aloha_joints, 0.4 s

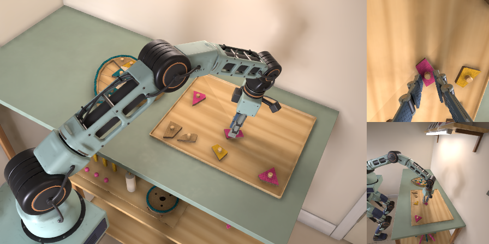R joints 22 59 -7 60 14 69 40, 601 -233 40, -6 16 -99, -95 -30 0, 27. Torso joints 323. Base. Camera -189 -450 974, 58 30 -75, 50 -87 4
[0.379, 1.032, -0.131, 1.045, 0.251, 1.204, 0.702, 0.19, 0.323, 0.000, 0.000, 0.000]

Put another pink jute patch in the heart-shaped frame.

[0.379, 1.032, -0.130, 1.044, 0.251, 1.204, 0.702, 0.00, 0.323, 0.000, 0.000, 0.000]
